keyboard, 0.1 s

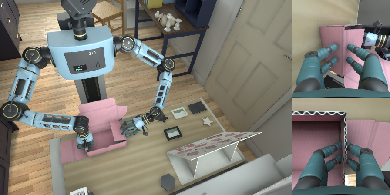R -269 1023 460, -5 100 -4, -93 -6 -35, 0, tips 18 -2 129, 19 9 131, -19 8 130, -19 -4 129. L -52 972 529, -82 49 -31, -46 -87 -16, 21, tips 19 21 131, 19 -16 129, -19 -17 130, -19 21 130. Base. Camera 1051, 6 77 63, 100 -8 0

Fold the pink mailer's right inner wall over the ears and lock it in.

L> f2 j1 x16 thumb 0 1 0 middle 0 2 0
